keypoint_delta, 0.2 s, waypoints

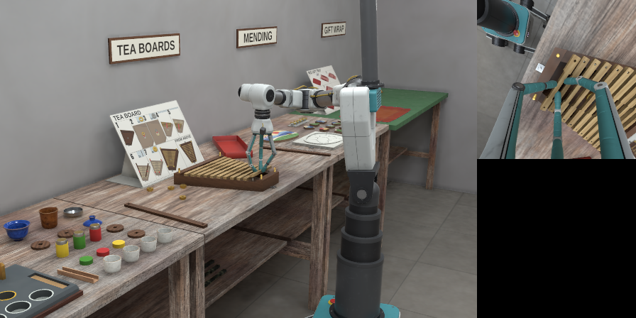R 93 623 2146, 0 100 0, -86 0 51, 21, tips 0 -5 199, 18 14 200, -18 14 200. Base. Camera 687, 0 26 97, 100 -1 0

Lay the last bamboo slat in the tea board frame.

R500503498488499508514499493t500508497i500496500m500497500 B500500500
